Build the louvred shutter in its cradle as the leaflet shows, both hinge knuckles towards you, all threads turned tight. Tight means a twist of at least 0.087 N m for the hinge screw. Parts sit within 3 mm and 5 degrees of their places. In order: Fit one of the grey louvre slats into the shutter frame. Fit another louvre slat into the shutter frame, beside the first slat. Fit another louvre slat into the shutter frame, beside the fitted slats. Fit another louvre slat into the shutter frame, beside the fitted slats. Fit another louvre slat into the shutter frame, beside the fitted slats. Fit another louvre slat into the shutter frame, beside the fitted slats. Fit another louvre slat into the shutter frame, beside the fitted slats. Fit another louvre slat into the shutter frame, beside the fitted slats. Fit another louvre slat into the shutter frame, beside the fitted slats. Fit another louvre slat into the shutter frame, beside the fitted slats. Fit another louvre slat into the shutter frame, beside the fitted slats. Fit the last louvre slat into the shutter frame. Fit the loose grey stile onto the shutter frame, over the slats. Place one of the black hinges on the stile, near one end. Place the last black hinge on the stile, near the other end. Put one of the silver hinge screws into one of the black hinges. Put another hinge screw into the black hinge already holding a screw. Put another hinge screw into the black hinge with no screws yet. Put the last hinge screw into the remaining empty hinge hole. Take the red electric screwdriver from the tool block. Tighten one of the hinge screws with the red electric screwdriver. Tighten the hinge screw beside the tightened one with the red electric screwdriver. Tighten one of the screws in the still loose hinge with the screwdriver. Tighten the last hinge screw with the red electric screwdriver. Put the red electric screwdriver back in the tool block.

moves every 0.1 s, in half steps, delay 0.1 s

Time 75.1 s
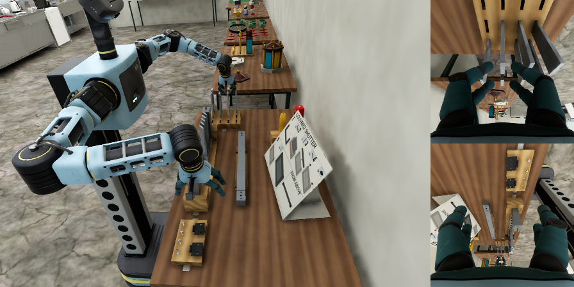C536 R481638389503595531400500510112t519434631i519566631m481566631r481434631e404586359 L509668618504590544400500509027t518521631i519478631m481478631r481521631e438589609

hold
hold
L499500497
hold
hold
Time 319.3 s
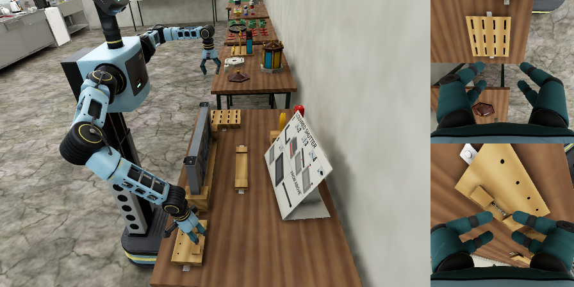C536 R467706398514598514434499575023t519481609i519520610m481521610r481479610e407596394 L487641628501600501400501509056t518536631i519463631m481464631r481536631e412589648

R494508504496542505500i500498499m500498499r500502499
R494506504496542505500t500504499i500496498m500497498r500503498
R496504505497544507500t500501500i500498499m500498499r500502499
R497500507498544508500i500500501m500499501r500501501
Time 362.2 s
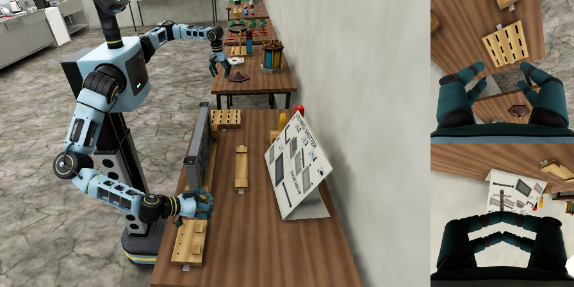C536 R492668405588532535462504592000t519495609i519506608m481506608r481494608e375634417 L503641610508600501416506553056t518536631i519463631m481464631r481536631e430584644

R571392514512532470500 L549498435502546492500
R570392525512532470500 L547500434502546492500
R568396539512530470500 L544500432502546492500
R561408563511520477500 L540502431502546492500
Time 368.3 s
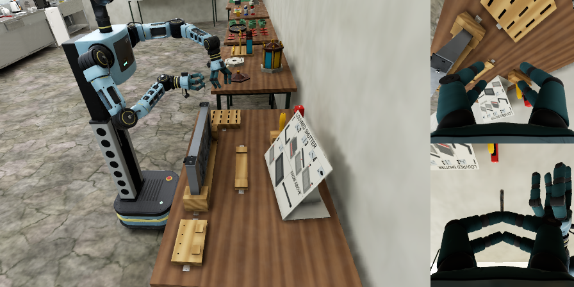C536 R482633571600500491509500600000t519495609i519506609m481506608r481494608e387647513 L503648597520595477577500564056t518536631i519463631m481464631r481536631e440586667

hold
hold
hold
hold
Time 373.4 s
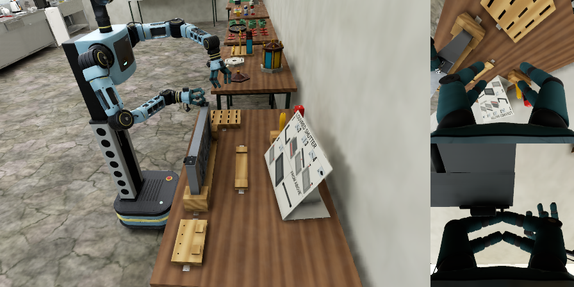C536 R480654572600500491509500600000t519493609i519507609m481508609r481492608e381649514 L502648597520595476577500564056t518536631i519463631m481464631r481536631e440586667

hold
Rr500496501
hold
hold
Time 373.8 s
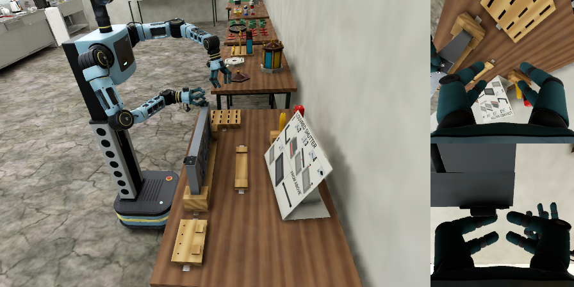C536 R480654572600500491509500600012t519486609i519514609m481514609r481486609e381649514 L502648597520595476577500564056t518536631i519463631m481464631r481536631e440586667

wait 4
R496484500 L500500527499488497500t500507500i500493500m500493500r500507500
R492468498 L504500557498478495500
R475446492 L507500588499466493500
R456432481e485490466 L506498603497460492500
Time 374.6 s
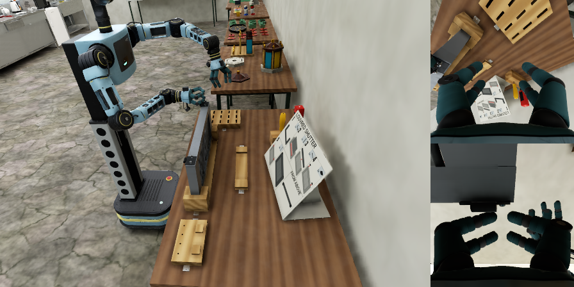C536 R480652571600500491509500600013t519485609i519515609m481515609r481485609e381649514 L503648601522595477573499568065t518541631i519459631m481459631r481541631e440585670

R446426456500502500500e477484447 L508498608497456492500
R449430427501504498500e471474431 L507500610497454492500
R469446398501508498500e469464421 L510500609500454491500
R492464378501510498500e471454417 L510500609500454491500
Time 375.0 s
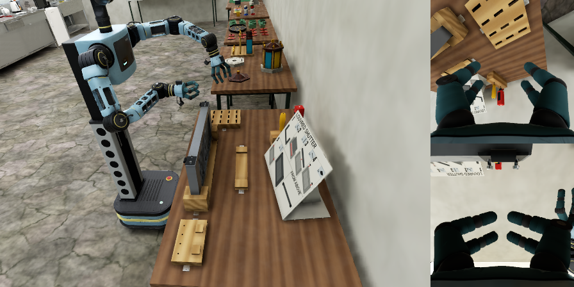C536 R472640565600501491509500600013t519485609i519515609m481515609r481485609e378646505 L505648619532593482554497584070t518543631i519457631m481457631r481543631e435585683

R505478369501512498500e474446416 L511502610500456491500
R511484366498514499500 L511504610497456492500
R510486365498514499500 L510506609498456490500
R510486365500514500500 L510510609498454490500e467500540
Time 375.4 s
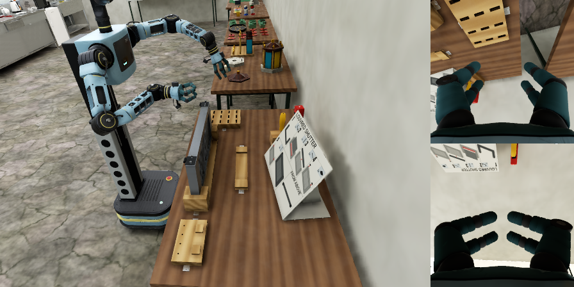C536 R472635544599500485515500599013t519485609i519515609m481515609r481485609e372637491 L507649638540591491530496595070t518543631i519457631m481457631r481543631e429584693

R510486365501512498500 L508516608498454490500
R511486366501512498500 L511520607498454490500
R511488366500514500500 L511526607499454493500
R511486366500514500500 L511530605500456491500
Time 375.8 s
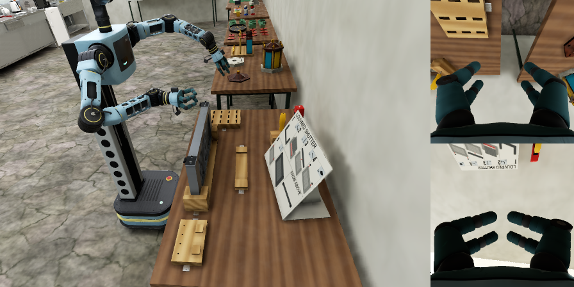C536 R474633518598500478522500598013t519485609i519515609m481515609r481485609e366621476 L510652659547588503500497600070t518543631i519457631m481457631r481543631e422586701

R511486367500514500500 L510536605498456490500
R509486367500512500500 L510538600498456490500
R509486367500512500500 L508536590497460492500e496512505
R509486367500512500500 L506532571499466493500
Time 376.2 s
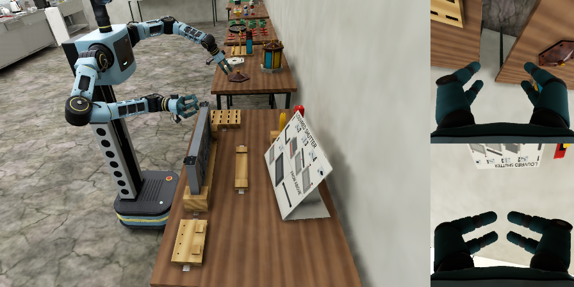C536 R476631498596500472528500596013t519485609i519515609m481515609r481485609e364609471 L512657675549586513477499597070t518543631i519457631m481457631r481543631e420588703

R511486366500514500500 L502520546
R511486367500514500500
R511484367500514500500 L499500506
R508486368500512500500
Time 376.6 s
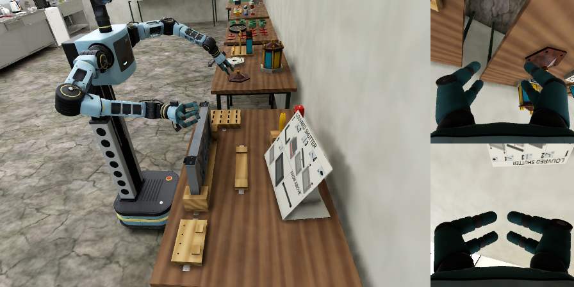C536 R479629475594500465535500594013t519485609i519515609m481515609r481485609e363597468 L513661685549585520463500593070t518543631i519457631m481457631r481543631e419589704

R507486379500512500500
R506490396500510500500
R502494432
R499496466
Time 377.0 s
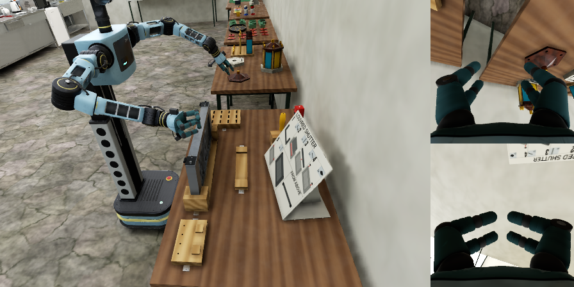C536 R481627454591500459541500591013t519485609i519515609m481515609r481485609e363591467 L513661685549585520463500593070t518543631i519457631m481457631r481543631e419589704

hold
hold
L497500501500498500500
hold
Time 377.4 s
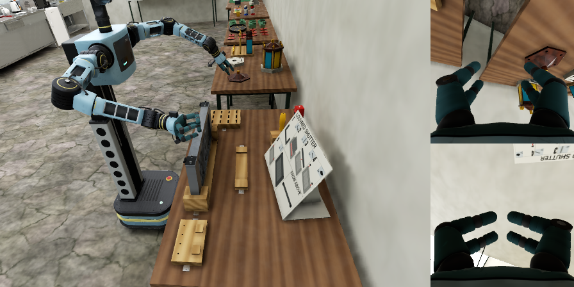C536 R481626449591500458542500591013t519485609i519515609m481515609r481485609e363591467 L513661685549585520463500593070t518543631i519457631m481457631r481543631e419589704

hold
L497498501
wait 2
R496498503
hold
R496498503
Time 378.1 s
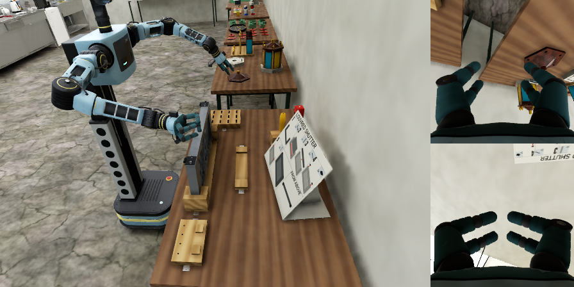C536 R481626449591500458542500591013t519485609i519515609m481515609r481485609e363591467 L513661685549585520462500592070t518543631i519457631m481457631r481543631e419589704

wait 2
B502498499
B507494495
B515488489
B524480483
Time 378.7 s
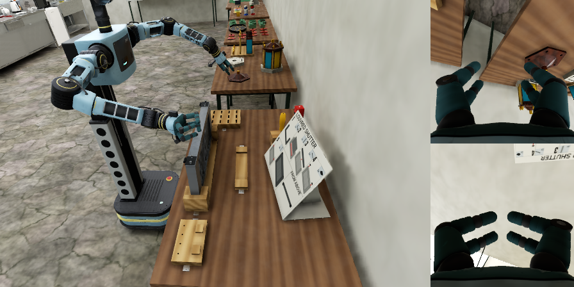C536 R480626449591499458542500591013t519485609i519515609m481515609r481485609e363591466 L514661684549585520462500593070t518543631i519457631m481457631r481543631e421589702

B532473478
B539468474
B545463470
B549459467
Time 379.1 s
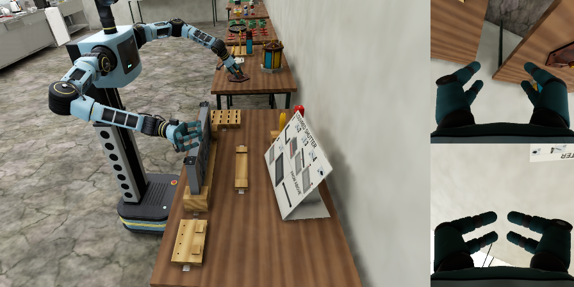C536 R484626426587500451549500587013t519485609i519515609m481515609r481485609e368591450 L533661659550585516469500595070t518543631i519457631m481457631r481543631e445589680

B552456464
B553454463
B554453462
B553454463
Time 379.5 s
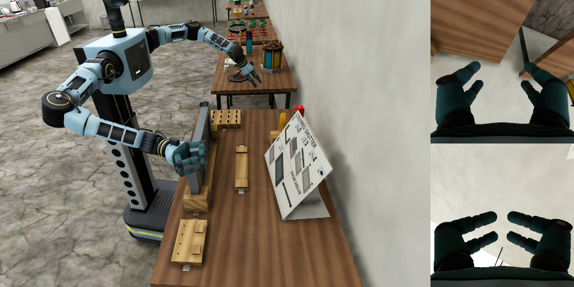C536 R485626397583500444556500583013t519485609i519515609m481515609r481485609e371591434 L555662625551585512477500597070t518543631i519457631m481457631r481543631e466589658

B552456464
B548459467
B544464470
B537469474
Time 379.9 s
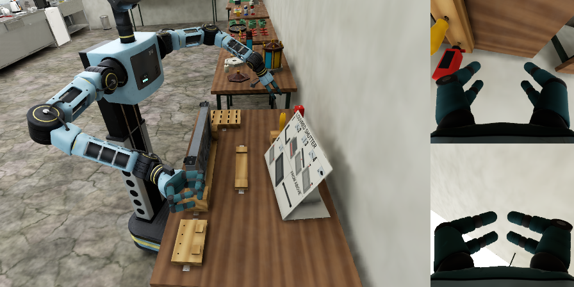C536 R483627363577500436564500577013t519485609i519515609m481515609r481485609e374590412 L576661582552585507487500599070t518543631i519457631m481457631r481543631e491589625

B531474478
B523480484
B516487490
B507495495
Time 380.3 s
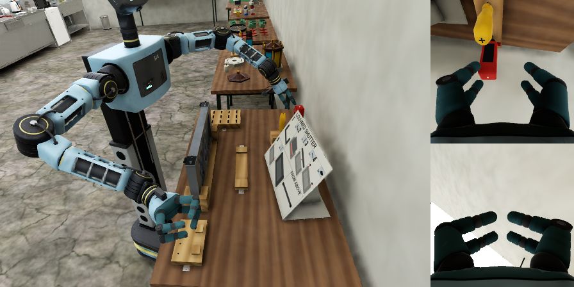C536 R480627343572500431569500572013t519485609i519515609m481515609r481485609e374590398 L587661555553585504494500600070t518543631i519457631m481457631r481543631e504589604

hold
hold
hold
hold
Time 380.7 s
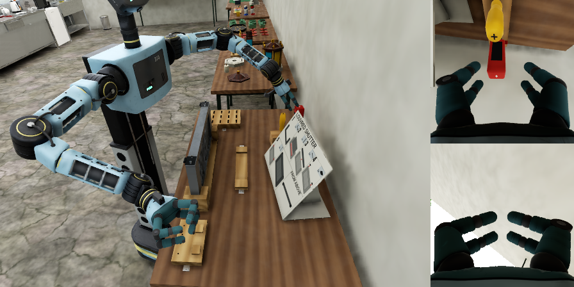C536 R479626342572499430570500572013t519485609i519515609m481515609r481485609e374590397 L588661553553585503495500600070t518543631i519457631m481457631r481543631e506589601

hold
hold
hold
hold
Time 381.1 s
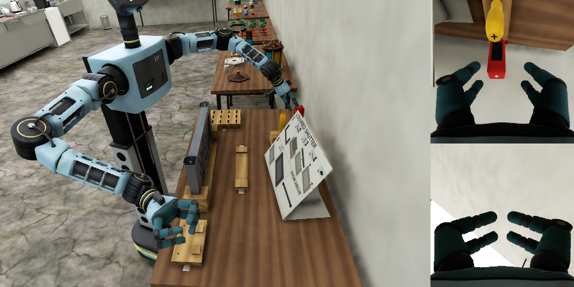C536 R479626341572500430570500572013t519485609i519515609m481515609r481485609e374591397 L588661552553585503495500600070t518543631i519457631m481457631r481543631e506589601

L509516495500502500500t500495500i500504500m500505500r500495500
L521536488
L537562482500504500500t500495500i500505500m500505500r500495500
L547574485t500496500i500505500m500504500r500496500
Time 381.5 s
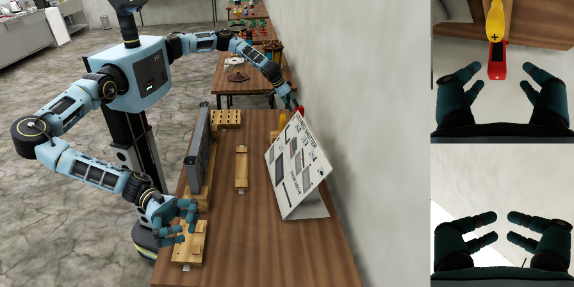C536 R479626341572500430570500572013t519485609i519515609m481515609r481485609e374591397 L590665551553585503496500600063t518539631i519460631m481460631r481539631e508592596

L545572490m500505500r500495500
L535558497499502497500t500493499i500511499m500511499r500489499
L519534502t501500500i500501500m500501500r500499500
Lt500501500
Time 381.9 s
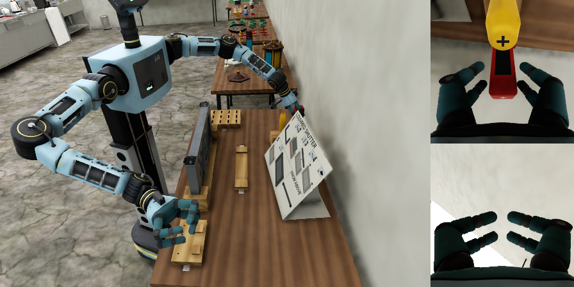C536 R479626341572500430570500572013t519485609i519515609m481515609r481485609e374591397 L597676549552585502497500600053t518535631i519465631m481466631r481534631e511597588

hold
L497498501500500500500t500501500
hold
hold
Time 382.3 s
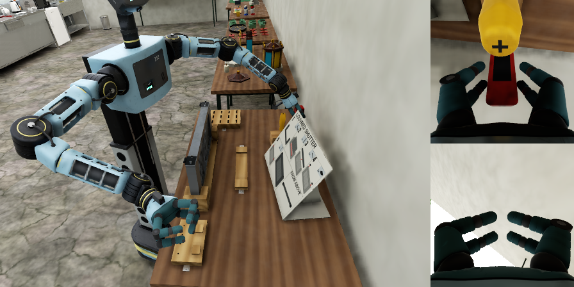C536 R479626341572500430570500572013t519485609i519515609m481515609r481485609e374591397 L598678549553585501497500600055t518536631i519464631m481465631r481535631e511598587

L500498500t500495500i500505500m500505500r500495500
L501498498
Lt500495500i500505500m500505500r500495500
Lt500495500i500505500m500505500r500495500
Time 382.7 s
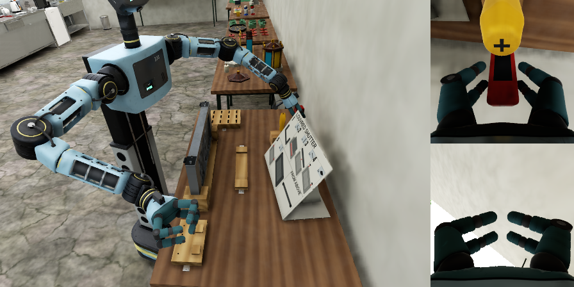C536 R479626341572500430570500572013t519485609i519515609m481515609r481485609e374591397 L598678549553585501497500600049t519532631i519467631m481467631r481533631e511598587

Lt500495500i500505500m500505500r500495500
Lt500495500i500505500m500505500r500495500
Lt501500500i500506500m500505500r500495500
Lt500496499i500507499m500506499r500494499
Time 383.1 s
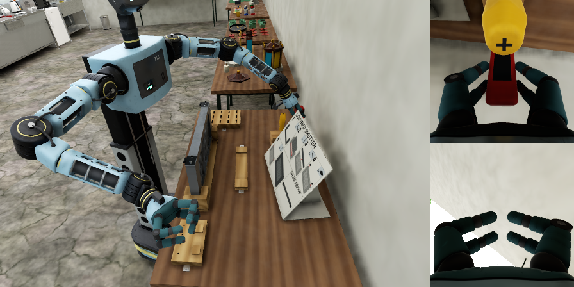C536 R479626341572500430570500572013t519485609i519515609m481515609r481485609e374591397 L599678549553585501497500600039t519528631i519472632m481472631r481528631e511599586

Lt500487496i500520494m500519494r500481494
L498494504t500479493i500530488m500530488r500469488
L496466503t500477492i500534485m500534485r500466485
L497432501
L497392501e497450530
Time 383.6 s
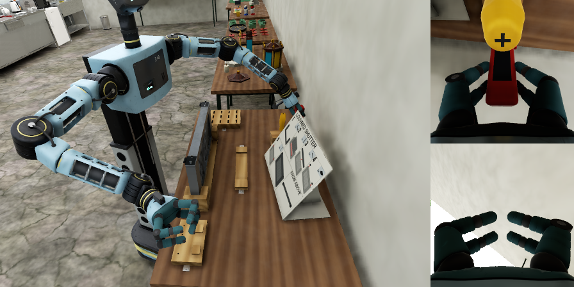C536 R480626341572500430570500572013t519485609i519515609m481515609r481485609e374591397 L599675549553585501497500600035t519526630i519474631m481474631r481526631e511598587

L496370503500502500500e496446531
L496366503500514500500e492446536
L496374503500526500500e489454537
L498382504500540500500e485460535
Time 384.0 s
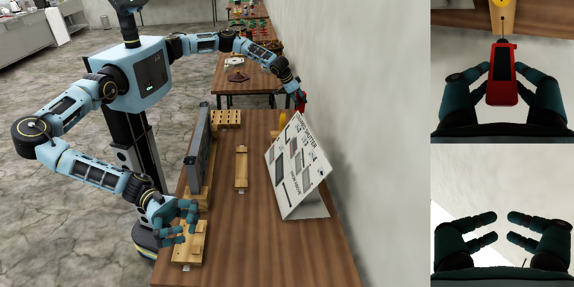C536 R479626341572500430570500572013t519485609i519515609m481515609r481485609e374591397 L598655549553585499501500600035t519526630i519474631m481474631r481526631e510589593

L498384504500546500500
L498384504500548500500
L496384503500550500500
L492386503500550500500
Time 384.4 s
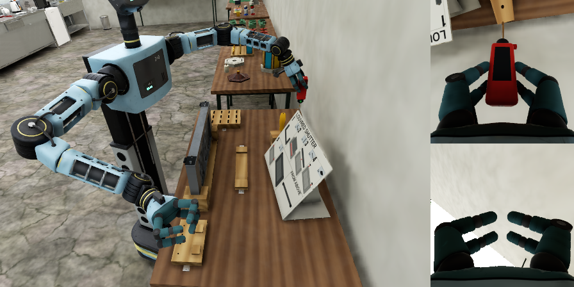C536 R479626341572500430570500572013t519485609i519515609m481515609r481485609e374591397 L599633549550585484530500595035t519526630i519474631m481474631r481526631e506582600

L486388502500550500500
L471392504500550500500
L456398503500550500500
L436410505498550499500
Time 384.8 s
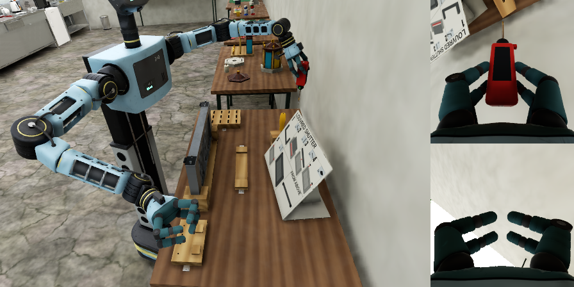C536 R479626341572500430570500572013t519485609i519515609m481515609r481485609e374591397 L596617549545585472554500584035t519526630i519474631m481474631r481526631e505580602

L420424506498550499500e475486539
L406444506500550500500e467494546
L398460504500550500500e464498547
L392476503500550500500
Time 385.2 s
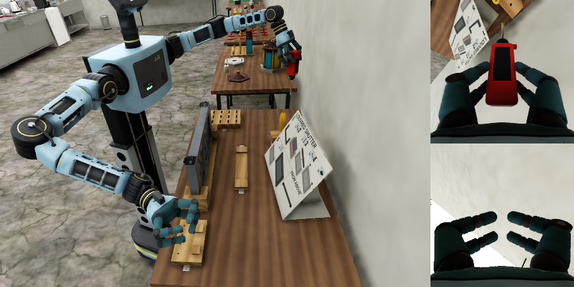C536 R479626341572500430570500572013t519485609i519515609m481515609r481485609e374591397 L583606550535585460575500566035t519526630i519474631m481474631r481526631e500577610

L390484503499550502500
L387488503499550502500
L387490503499550502500
L387492503499550502500
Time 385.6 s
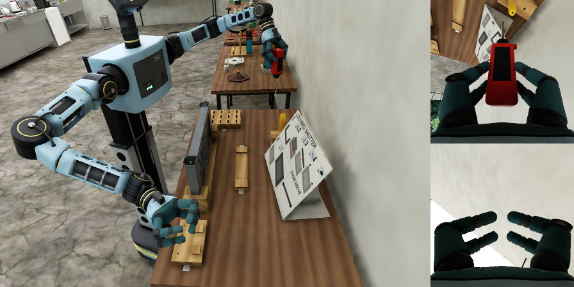C536 R479626341572500430570500572013t519485609i519515609m481515609r481485609e374591397 L564603550523585452591500542035t519526630i519474631m481474631r481526631e493579618

L387492503501552503500
L389492504501552503500
L390490503500552500500
L390490503499550502500
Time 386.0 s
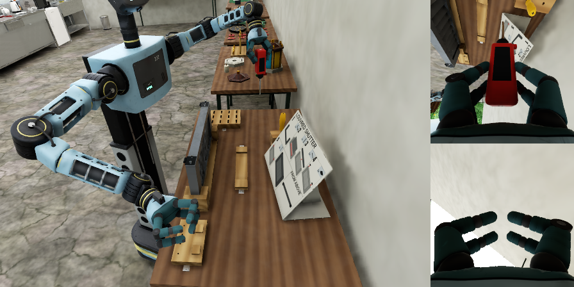C536 R479626341572500430570500572013t519485609i519515609m481515609r481485609e374591397 L543602550506585447600500510035t519526630i519474631m481474631r481526631e484582625

L388490502499550502500
L387492503501550503500
L388492502500552500500
L390494503500550500500
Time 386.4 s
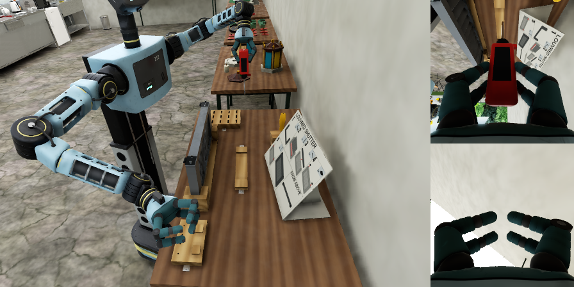C536 R479626341572500430570500572013t519485609i519515609m481515609r481485609e374591397 L526601551492585448599500485035t519526630i519474631m481474631r481526631e480583628

L394500502499548502500
L419520503501536503500
L448536502
L475534501
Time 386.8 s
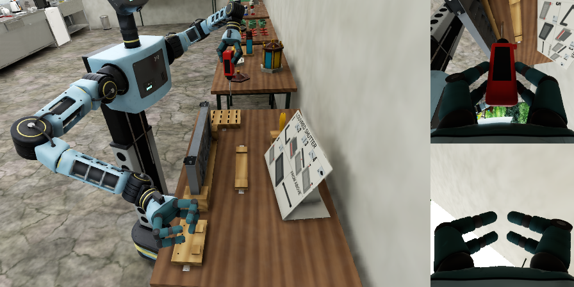C536 R479626341572500430570500572013t519485609i519515609m481515609r481485609e374591397 L510602551480585451592499461035t519526630i519474631m481474631r481526631e475584631

L488518501499504502500
L495504502
hold
hold
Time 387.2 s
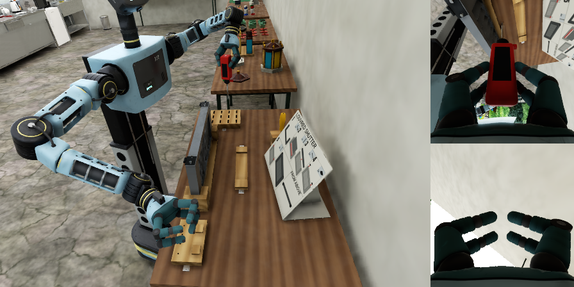C536 R479626341572500430570500572013t519485609i519515609m481515609r481485609e374591397 L508606551478585452591500458035t519526630i519474631m481474631r481526631e473585632

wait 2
B499499504
B496495517
B492489534
B489484551
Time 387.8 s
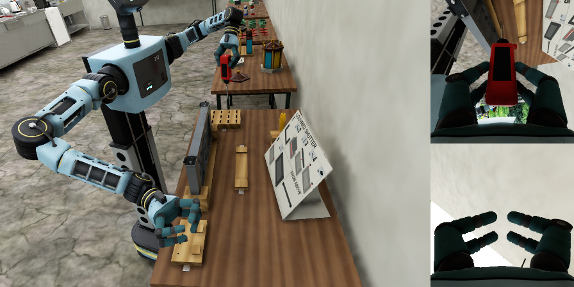C536 R482626342573500432568500573013t519485609i519515609m481515609r481485609e375591396 L507606552478585451592500460035t519526630i519474631m481474631r481526631e470585632

B487481562
B486479568
B486479567
B487481560
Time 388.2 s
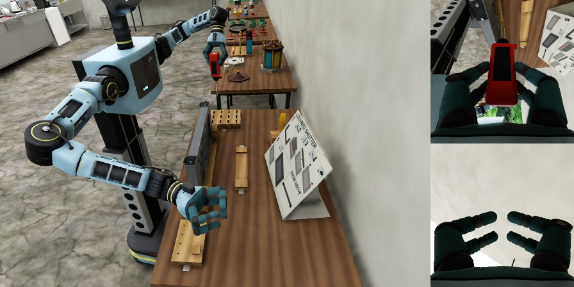C536 R502626352583500444556500583013t519485609i519515609m481515609r481485609e389591388 L493606564487585448597500475035t519526630i519474631m481474631r481526631e444585637

B490486548
B493491531
B497496513
hold
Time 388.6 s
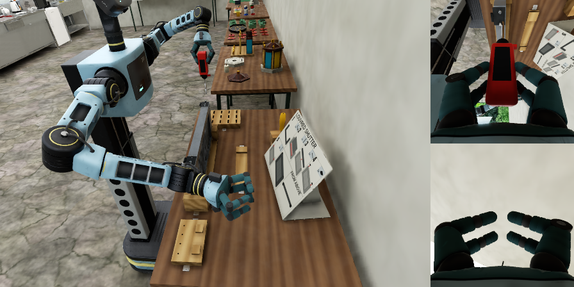C536 R519626363590500457543500590013t519485609i519515609m481515609r481485609e402591383 L480606571494585447599500489035t519526630i519474631m481474631r481526631e421585637

hold
Lt499479493i501534484m501533485r501467486
hold
hold
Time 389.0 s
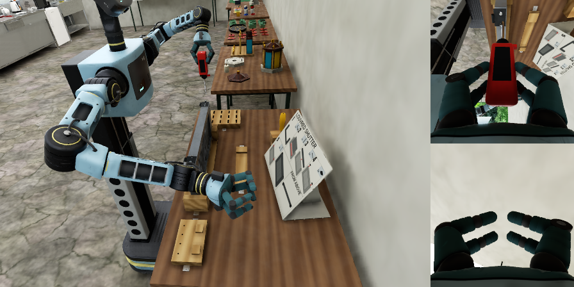C536 R520626364590500457543500590013t519485609i519515609m481515609r481485609e402591383 L480606572494585447599500490035t519526630i519474631m481474631r481526631e420585637

hold
hold
hold
L496512503
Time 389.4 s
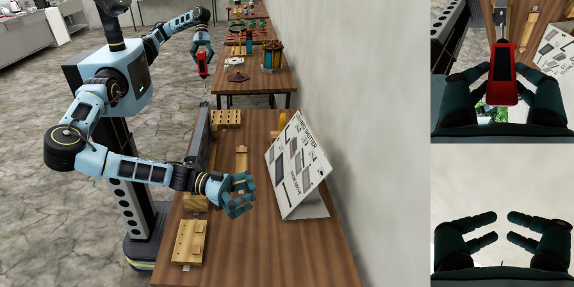C536 R520626364590500457543500590013t519485609i519515609m481515609r481485609e402591383 L479606572494585447599500490035t518526630i519474631m481474631r481526631e420585637

L494528504
L491540505
L491540505499500502500
L492530503
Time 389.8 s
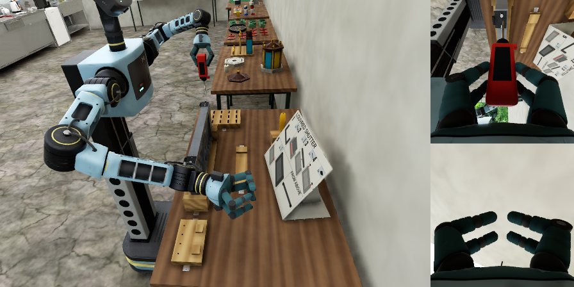C536 R520626364590500457543500590013t519485609i519515609m481515609r481485609e402591383 L479611572494585447599500490035t518526630i519474631m481474631r481526631e417586637

L495520502
hold
hold
hold
